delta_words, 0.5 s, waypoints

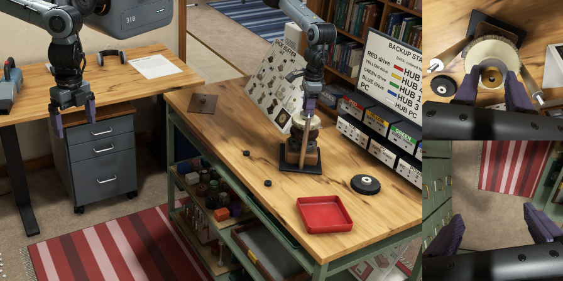R -347 704 1157, 0 100 0, 66 0 75, 94. L 383 870 1588, 0 100 0, -4 0 100, 41. Base. Camera 1099, 2 54 84, 100 -3 0

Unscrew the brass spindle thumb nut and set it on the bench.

R right 0 L right 0 cw 51 B500500500
